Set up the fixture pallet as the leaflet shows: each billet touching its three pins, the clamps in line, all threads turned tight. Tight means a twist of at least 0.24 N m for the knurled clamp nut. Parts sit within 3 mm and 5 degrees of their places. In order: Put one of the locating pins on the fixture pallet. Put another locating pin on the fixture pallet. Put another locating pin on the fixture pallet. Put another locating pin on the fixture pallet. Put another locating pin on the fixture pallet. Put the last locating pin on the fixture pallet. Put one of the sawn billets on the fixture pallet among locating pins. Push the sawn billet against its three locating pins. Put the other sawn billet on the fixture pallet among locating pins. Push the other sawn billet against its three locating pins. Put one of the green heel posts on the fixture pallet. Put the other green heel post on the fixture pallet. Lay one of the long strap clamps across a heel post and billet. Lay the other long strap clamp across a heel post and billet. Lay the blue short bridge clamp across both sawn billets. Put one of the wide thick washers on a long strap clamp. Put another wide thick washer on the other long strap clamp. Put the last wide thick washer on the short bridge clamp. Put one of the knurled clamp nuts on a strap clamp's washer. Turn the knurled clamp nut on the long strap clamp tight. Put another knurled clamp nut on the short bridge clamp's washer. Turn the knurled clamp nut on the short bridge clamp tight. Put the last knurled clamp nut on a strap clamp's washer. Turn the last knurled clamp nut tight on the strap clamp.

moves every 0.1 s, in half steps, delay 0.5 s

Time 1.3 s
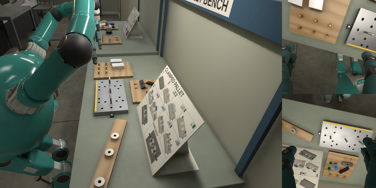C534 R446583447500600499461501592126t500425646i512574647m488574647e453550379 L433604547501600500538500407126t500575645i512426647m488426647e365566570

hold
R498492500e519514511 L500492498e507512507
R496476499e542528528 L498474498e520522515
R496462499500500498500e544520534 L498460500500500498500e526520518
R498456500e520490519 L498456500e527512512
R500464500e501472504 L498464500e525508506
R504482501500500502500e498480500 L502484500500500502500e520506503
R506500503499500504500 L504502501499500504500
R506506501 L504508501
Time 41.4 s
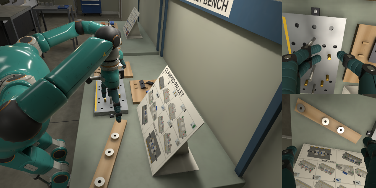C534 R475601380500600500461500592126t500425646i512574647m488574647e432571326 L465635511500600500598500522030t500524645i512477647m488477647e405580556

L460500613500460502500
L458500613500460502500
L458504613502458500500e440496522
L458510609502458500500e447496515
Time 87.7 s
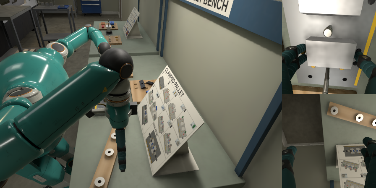C534 R485601337500600500484500599126t500425646i512574647m488574647e431571296 L456651494506600500401506485095t500560646i512448647m488448647e418590560

L508496503
L512496503m500501500
L514498501
L512500501
L508500503t500498500
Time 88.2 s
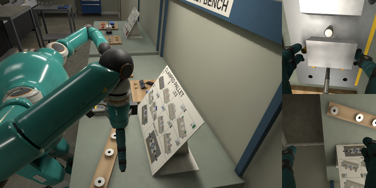C534 R486601337500600500484500599126t500425646i512574647m488574647e431571296 L456651494506600500401506485102t500559646i512440647m488440647e418590560

L506500503
L504500504t500495501
Lt500494501
Lt500493501
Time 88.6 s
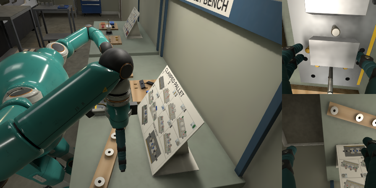C534 R485601337500600500484500599126t500425646i512574647m488574647e431571296 L458650495506600500401506485102t500561645i512441647m488441647e419590560

Lt500492501
hold
L500500500500500500500t500491501
Lt500490501
hold
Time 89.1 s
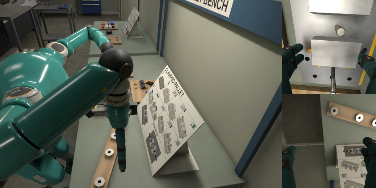C534 R485601337500600500484500599126t500425646i512574647m488574647e431571296 L459650495506600500401506485104t500563645i512441647m488442647e419590560

L504500502t500491501
Lt500492502i500499500m500499500
Lt500496502i500496500m500495500
L506498503t500497502
Lt500497502m500497500
hold
Lt500496501
hold
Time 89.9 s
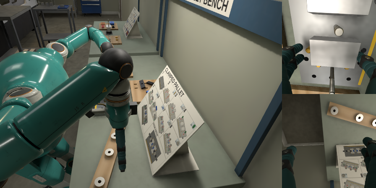C534 R485601337500600500484500599126t500425646i512574647m488574647e431571296 L459650495506600500401506485102t500561645i512441647m488441647e419590560

L502498502
L502492502
L502482502
L502470500
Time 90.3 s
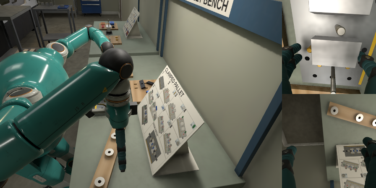C534 R485601337500600500484500599126t500425646i512574647m488574647e431571296 L459650495506600500401506485109t500563646i512438647m488437647e419590560

L502472500t500497500
L502484500
Lt500502499
Lt500504499
Lt500502500
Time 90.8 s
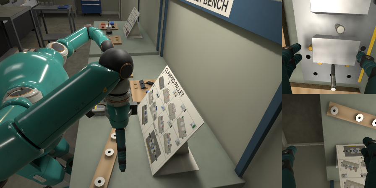C534 R485601337500600500484500599126t500425646i512574647m488574647e431571296 L459648496506600500401506485109t500563646i512438647m488437647e419589560

L502484500500496500500t500492500i500509500m500509500
L502462500500486500500t500488500i500511500m500512500
L516454494500464500500i500511500m500511500
L533462489500434502500t500494500i500511500m500512500
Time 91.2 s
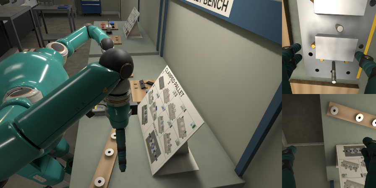C534 R486601337500600500484500599126t500425646i512574647m488574647e431571296 L460645496506600500401506485107t500561646i512438647m488437647e419588560

L547476485500416502500t500496500i500511500m500512500
L553488483500410502500t500496500i500511500m500512500e554498473
L555494483500410500500t500493500i500512500m500512500
L555494483500410500500t500492500i500505500m500505500
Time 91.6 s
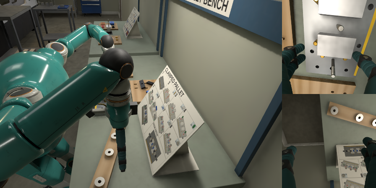C534 R485601337500600500484500599126t500425646i512574647m488574647e431571296 L461638495506600501404506472088t500553646i512448647m488448647e420586559

L555498483500410500500t500491500i500505500m500505500
L555500483500410500500t500491500i500503500
L555500483500410500500t500499500m500503500
L555500485500410498500t500493499i500508499m500508499
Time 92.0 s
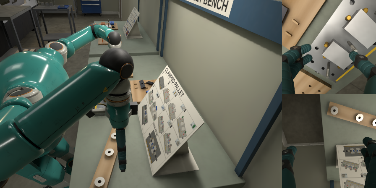C534 R486601337500600499484501599126t500425646i512574647m488574647e431571296 L470635492503600503433504425072t500549646i512459647m488460647e429586555

L555500485500410498500t500497499i500502499m500502499e531492471
L555500483500410498500t500490498i500506499m500505499
L555500483500410498500t500499500i500497500m500496500
L555502483500410498500t500501501m500496501
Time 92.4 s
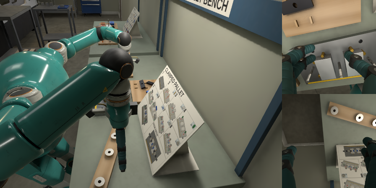C534 R486601337500600499484501599126t500425646i512574647m488574647e431571296 L482634489500600504494504400056t500538646i512465647m488466647e439587548

L555502483500410496500
L555502485500410496500
L555504485500410498500
L555508483500410498500
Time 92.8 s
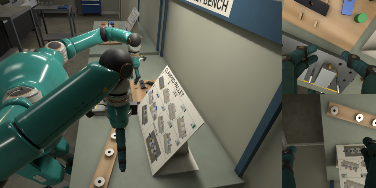C534 R486601337500600499484501599126t500425646i512574647m488574647e431571296 L494634485499600502557503418044t500532644i512470646m488471646e447586541

L551516483502410496500
L549522485502410496500
L537528490502422498500
L522534494500440498500
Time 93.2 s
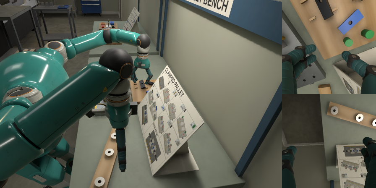C534 R486601337500600499484501599126t500425646i512574647m488574647e431571296 L506635481499600501596501472051t500534646i512467646m488467647e454587534

L510528497500462498500
hold
L500502500
L500500500500500500500
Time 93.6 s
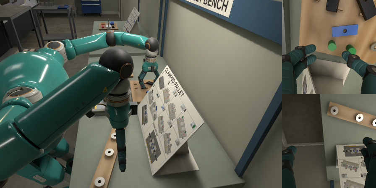C534 R486601337500600500484500599126t500425646i512574647m488574647e431571296 L517639478499600500591500542051t500534646i512467646m488467647e460589525

L500500500
Lt500499500m500501500
L498508500t500495500i500504501m500505500
L498520500t500495500
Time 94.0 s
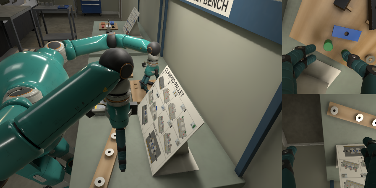C534 R486601337500600500484500599126t500425646i512574647m488574647e431571296 L519643477500600500582500557051t500534646i512467646m488467647e461591524

L500532500t500495500i500505500m500506500
L500540500t500495500i500506500m500506500
L500540502t500495500i500506500m500506500
L500534500t500495500i500505500m500506500
L500520500t500495500i500506500m500506500
